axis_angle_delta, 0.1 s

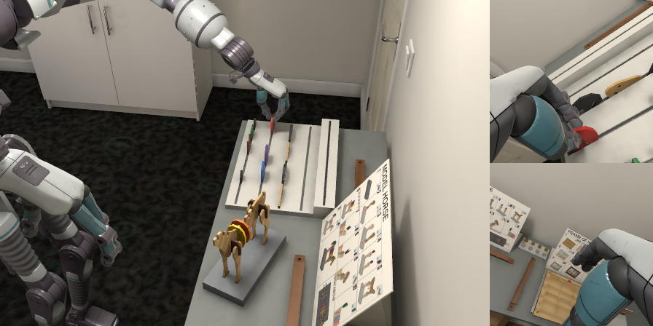R 600 -478 533, 0 0 -100, 100 0 0, 119, tips 21 -14 152, 30 130 154, 6 130 155. L 648 552 67, 3 0 -100, -99 -14 -3, 0, tips 21 -47 153, 33 -67 154, 9 -68 154. Base. Camera 1032 -919 1152, -24 72 -65, 95 30 -2

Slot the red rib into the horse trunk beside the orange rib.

right position: 0.0 0.0 0.0; thumb: 0.0 0.0 0.0; index: 0.0 0.0 0.0
left position: 0.0 0.0 0.7; gripper: 0.0; thumb: 0.4 -2.9 -1.2; index: -0.3 1.4 -0.6; middle: -0.1 1.3 -0.6
base: 0.0 0.0 0.0
